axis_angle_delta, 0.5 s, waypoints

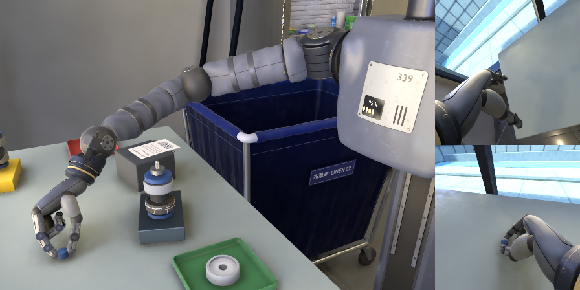R 719 -207 19, 7 62 -78, 99 -12 0, 6, tips 15 31 124, 16 59 125, 7 45 62, -10 43 56, -22 42 51. L 466 362 229, 0 0 -100, -100 0 0, 96, tips 15 12 123, 21 -106 124, 4 -106 125, -13 -107 122, -28 -104 102. Base. Camera 764 430 465, -48 -79 -39, -85 52 -1

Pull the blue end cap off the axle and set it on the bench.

right position: -0.1 0.0 -0.4; rotation: 0.86 -0.51 -0.07 0.6; gripper: 0.0; thumb: 0.0 0.5 -0.1; index: 0.0 -0.4 -0.1; middle: 0.0 0.0 0.0; ring: 0.0 0.0 0.0; little: 0.0 0.0 0.0
left position: 0.0 0.0 0.0
base: 0.0 0.0 0.0
